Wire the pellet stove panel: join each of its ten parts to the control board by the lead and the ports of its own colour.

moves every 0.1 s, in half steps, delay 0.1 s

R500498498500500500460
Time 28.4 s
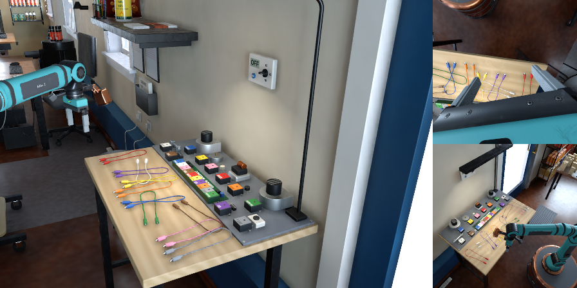C523 R359644619500600500424500565110

R509506493500500500460
R522518488500502502460
R542538479495506505460
R559558473490510509460
R576578468486514512471
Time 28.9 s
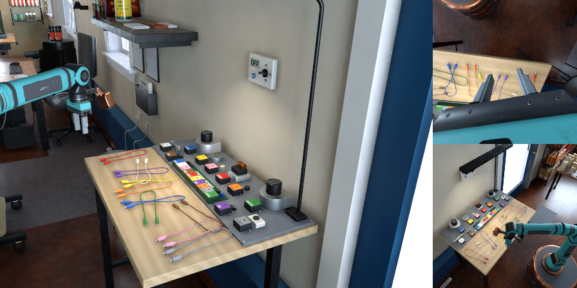C523 R363649617498600498426500567039

R589590462483518515500
R596598457481520519500
R596600457480520521500
R596600457482520521500
R594598459482520521500
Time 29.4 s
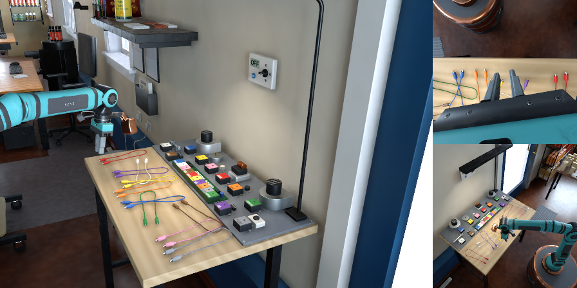C523 R383669609484598487435500576020

R594600459483522519500
R592602459482520521500
R581594463487518518500
R566580469492512513500
R542558477495506507500
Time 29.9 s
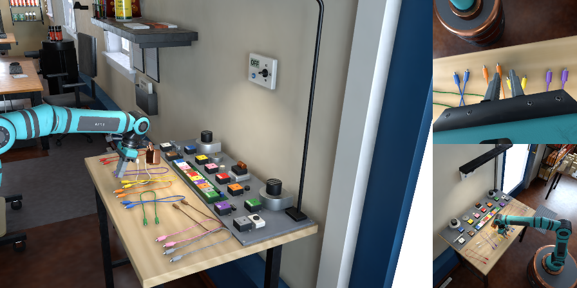C523 R402691601466592479448500585020

R523538486498502502500
R509522493
hold
R498500498
hold
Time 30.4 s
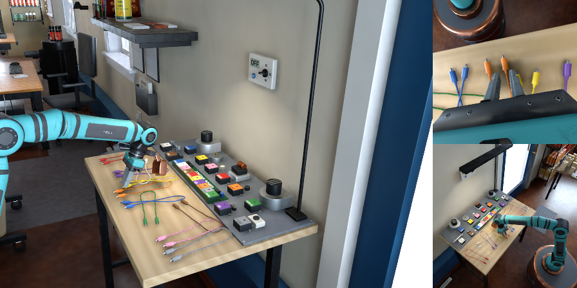C523 R407698598464591479449500586020

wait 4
R498496498
hold
hold
hold
R485500493
R473504489
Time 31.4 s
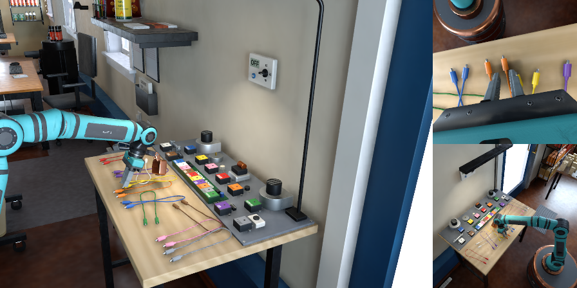C523 R407698598464591479449500586020

R468512486500502500500
R472520487
R481522491
R489518494
hold
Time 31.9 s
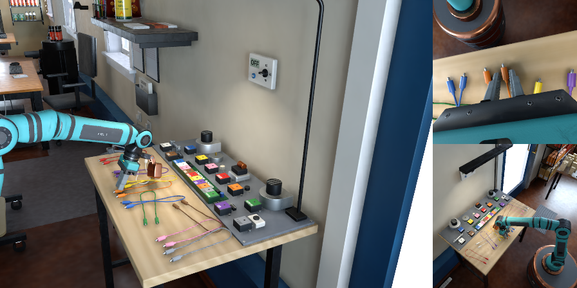C523 R401702596464591479450500587020

hold
hold
R498498498500500500480
hold
hold
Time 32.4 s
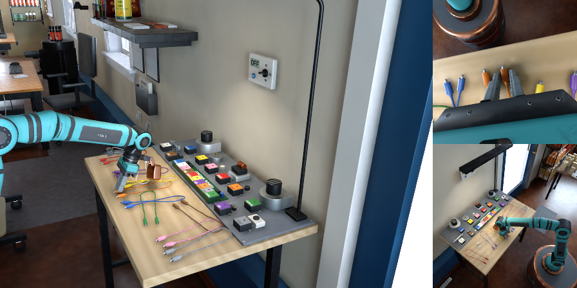C523 R401703596464591479450500587013

hold
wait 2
R498476500
R500450500
R504414501505498493500
R510388502511496486500
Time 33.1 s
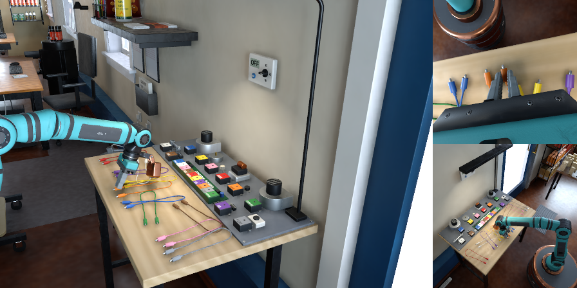C523 R401698596464591479450500587012

R513370504517492472500
R519360507525490462500
R523356508530488454500
R525356508532488453500
R525358508534488453500
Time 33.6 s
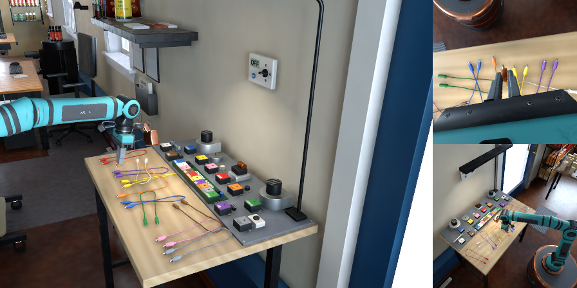C523 R405670597488599492444500583012

R527360511534488453500
R527358509536486453500
R529358509536486455500
R529358509538486456500
R529360511538488456500
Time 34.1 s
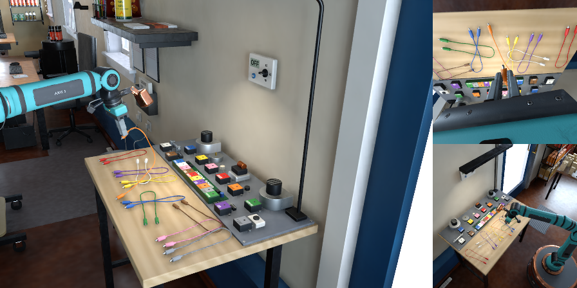C523 R411640600521596518436500577012

R527358511540488456500
R527358511540488458500
R527358509541488458500
R529360509541488458500
R529368507543488459500
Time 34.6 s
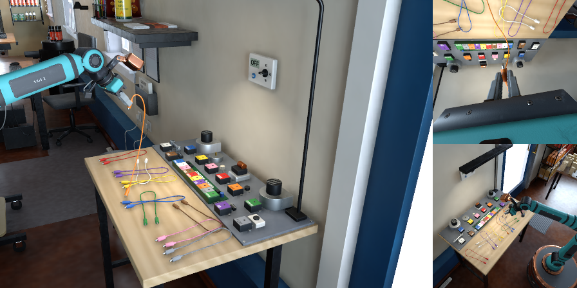C523 R417609602546576546429500571012

R526390504543488461500
R512470498542486465500
R498556489538486470500
R496626485526488480500
R507650483514490490500
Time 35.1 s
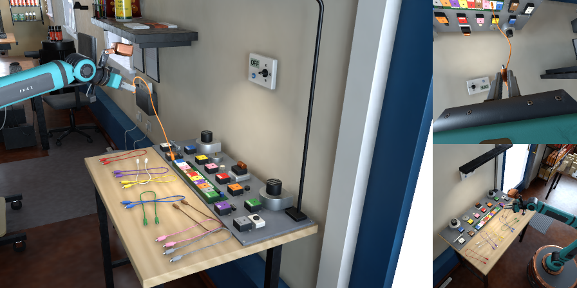C523 R421598603556546568423500564012

R537652484505494497500
R565644487
R595624488
R617608489
R635586490
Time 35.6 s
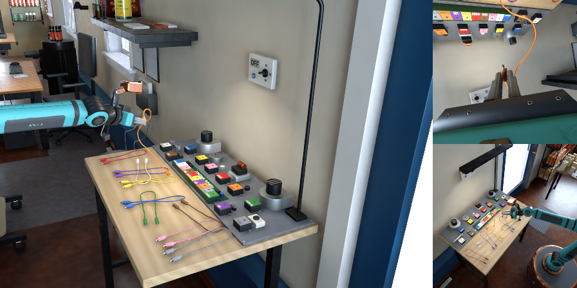C523 R433631600555539574420500560012

R645572492
R651560495
R655554496
R655550498
R655548496
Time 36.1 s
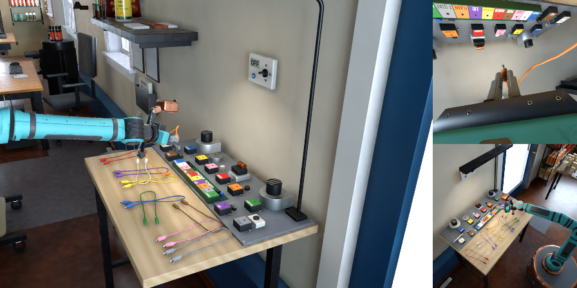C523 R461646598555540573420500560012

R653548497
R653550495
R651554497
R651560497
R644570498
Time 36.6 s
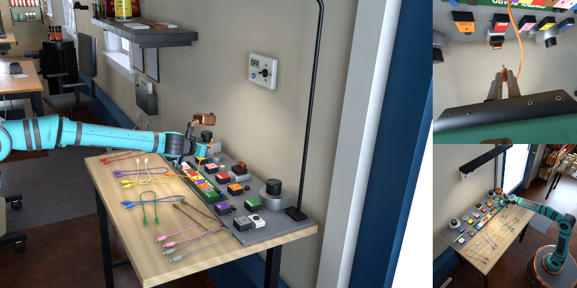C523 R499659597555540573420500560012

R632578498
R600580498
R563576498
R529558499
R511538498
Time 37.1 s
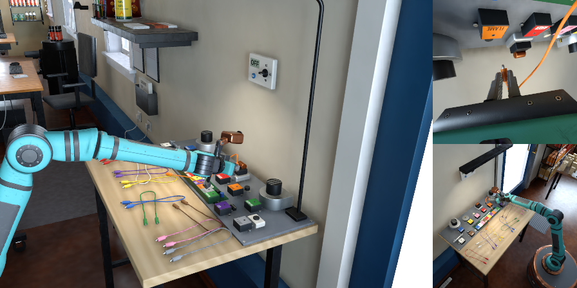C523 R522676597555540573420500560012

R500516500
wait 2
R498498500
hold
R498500498
R494512497
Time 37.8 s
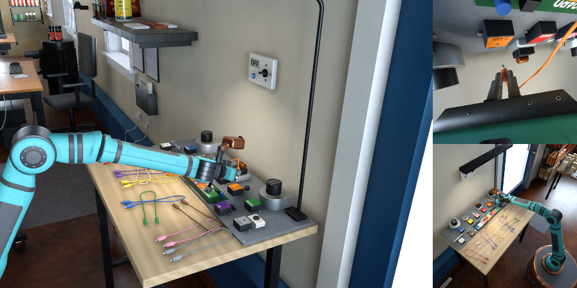C523 R523680597555540573420500560012

R493528495500498500500
R493540493
R495542493
R495534495
R494526497
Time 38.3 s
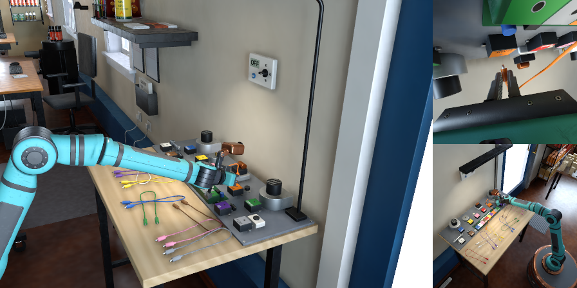C523 R523686596555539574420500560012

R496518499
R498512500
R498510500
R498508500
hold
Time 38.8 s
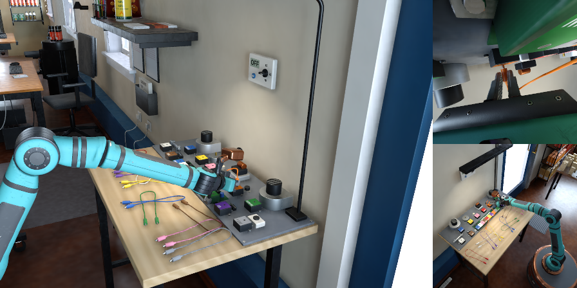C523 R523691596555539574420500560012

hold
hold
hold
R498510502
R500516502
R500522502
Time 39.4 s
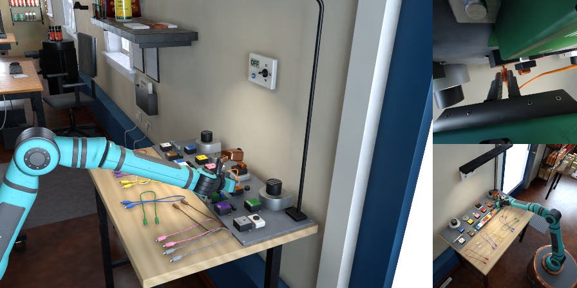C523 R523691596555539574420500560012

R500524502
R500524502
R500518502
R498506500
R496496499
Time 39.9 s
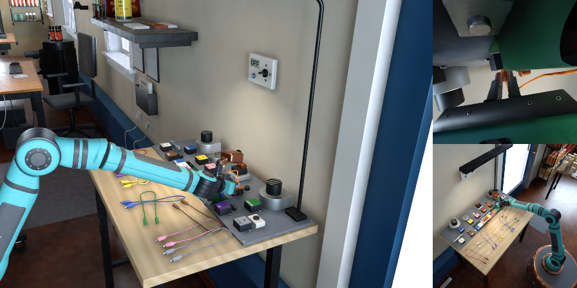C523 R523693596555537575420500560012

hold
R496494499
hold
hold
hold
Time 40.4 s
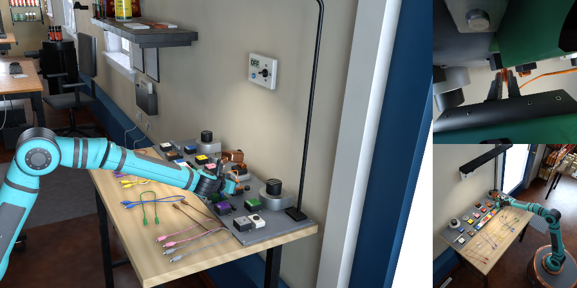C523 R523693596555540574420500560012

hold
R496494497500500500510
R496494497500500500509
hold
R498498500
R494488497
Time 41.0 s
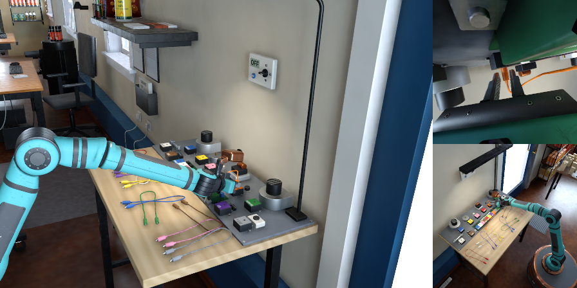C523 R522692595555540574420500560021

R486470489
R474446484498504500500
R462428485493510505500
R456428495488518510500
R457440501484522513500
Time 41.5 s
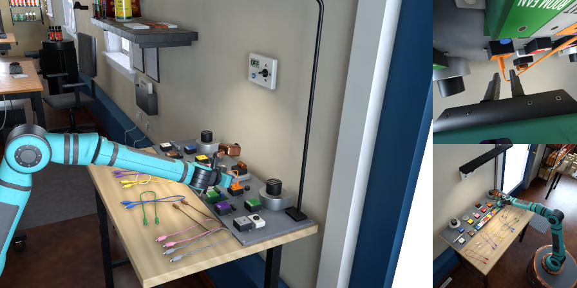C523 R518684593556542571422500562021

R463458504484524513500
R466468507484524513500
R466472509485526516500
R462474512485526518500
R457478513485528520500
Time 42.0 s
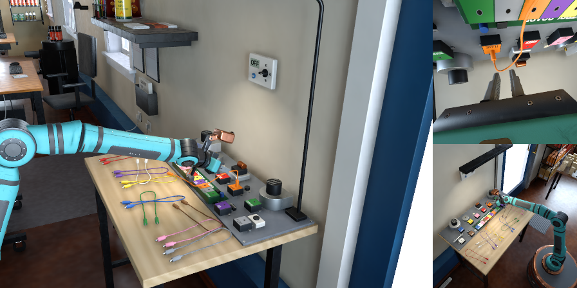C523 R511676594561555557432500574021

R451480516482530521500
R446480517482534525500
R439482522481540529500
R435488524483544532500
R431492525484546534500
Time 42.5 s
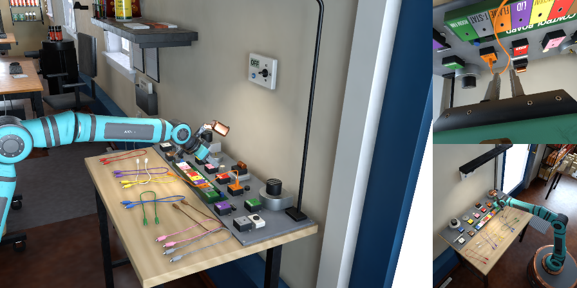C523 R501673599560572535451499587021

R431496527486544536500
R430500529487544538500
R430504531489544539500
R430508531493544539500
R428508530497542540500
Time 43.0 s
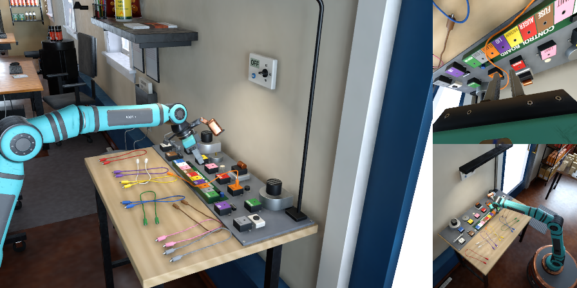C523 R485673605544590506486500599021

R430512531499542542500
R430514533501542541500
R432518533505544541500
R430520531507544542500
R432520531511542540500
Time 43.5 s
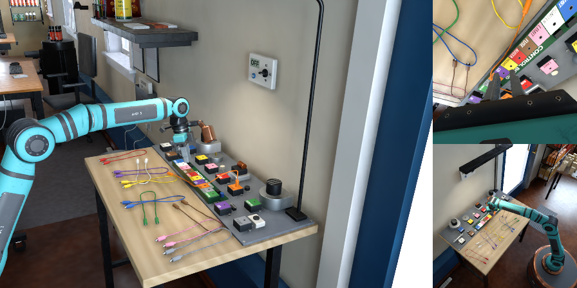C523 R470676612516599498519499598021

R432522531511542540500
R432524533516542539500
R432526531518542538500
R434528531517534529500
R436528530512526522500
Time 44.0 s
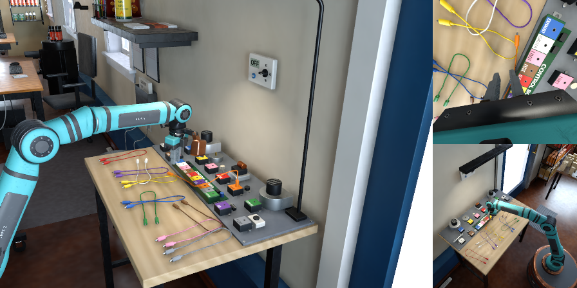C523 R456681619488599507549500587021

R449524524508514513500
R467520517
hold
hold
R496498499
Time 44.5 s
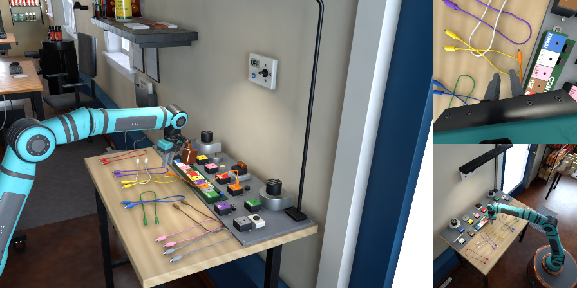C523 R448686623482597513557500582021

hold
hold
R508510513500504500500
R517524529500508500500
R527546547500514500500
R530556552500518500500
